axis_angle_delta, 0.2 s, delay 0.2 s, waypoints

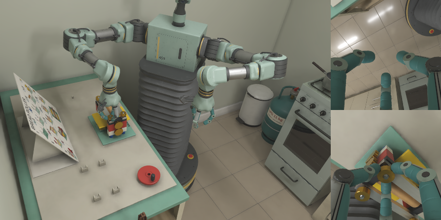R 495 -143 971, 0 -1 -100, -45 -89 1, 21, tips 0 -18 147, 17 8 147, -16 10 146. L 429 255 1041, 0 0 -100, -62 -78 0, 40, tips 0 28 146, 24 -14 146, -25 -14 146. Base. Camera 1376 354 1847, -75 -20 -63, -33 94 9

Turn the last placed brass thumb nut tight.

right position: -0.1 0.0 0.0; rotation: 0.00 0.00 -1.00 54.6; gripper: 0.7; thumb: 0.0 1.1 -0.4; index: -1.5 -0.6 -0.7; middle: 1.2 -0.9 -0.6
left position: 0.0 0.0 0.0; gripper: 4.0; thumb: 0.0 0.0 0.0; index: 0.1 0.0 0.0; middle: -0.1 0.0 0.0
base: 0.0 0.0 0.0
